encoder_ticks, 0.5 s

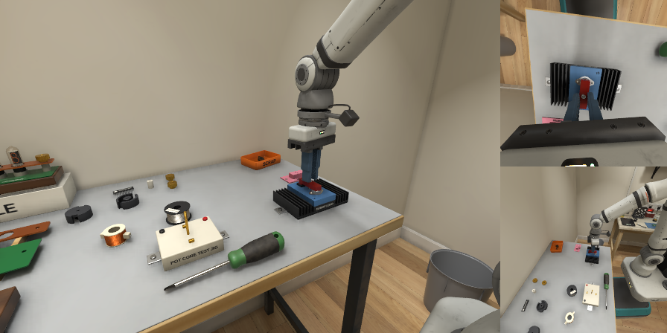R joints 12 6 121 0 53 168, 449 -80 889, 0 0 -100, -1 100 0, 15. Torso joints 341. Base. Camera 128 344 1107, 74 -57 -35, -62 -78 -3
2182,2115,3427,2051,2650,3957,15,341,0,0,2048

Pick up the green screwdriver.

2115,2062,3417,2032,2720,3888,52,341,0,0,2048
